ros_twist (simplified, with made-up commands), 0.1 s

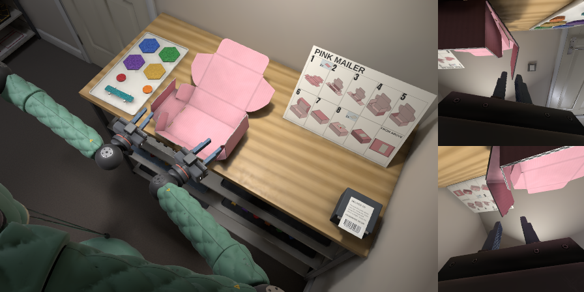R 633 -335 155, 97 -23 -2, 23 97 -3, 40. L 632 -52 128, 100 2 -1, -2 96 27, 18. Base. Camera 216 -646 1095, 40 27 -87, 54 -84 -2

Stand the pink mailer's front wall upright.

right_twist: {linear: {x: 0.071, y: 0.033, z: 0.051}, angular: {x: 0.88, y: 0.48, z: -0.79}}
right_gripper: {position: 0.044}
left_twist: {linear: {x: -0.068, y: 0.000, z: 0.000}, angular: {x: -0.82, y: 0.23, z: 0.36}}
left_gripper: {position: 0.019}
cmd_vel: {linear: {x: 0.000, y: 0.000}, angular: {z: 0.00}}
